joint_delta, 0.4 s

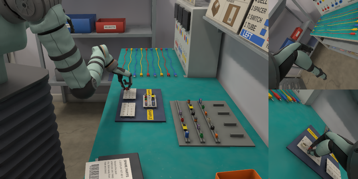R joints 16 12 -13 93 14 -120 122, 449 -301 40, 2 -6 -100, 35 -93 6, 0, tips 13 31 105, 13 50 106, 5 37 59. L joints 49 12 -22 96 53 -123 78, 554 83 255, 0 0 -100, -100 0 0, 81, tips 13 10 103, 18 -89 104, 3 -89 105. Torso joints 309. Base. Camera -493 -743 511, 84 35 -42, 38 -92 -2

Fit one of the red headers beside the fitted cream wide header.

R501498485492476500513499t501505499i501496499m500500500 B500500500
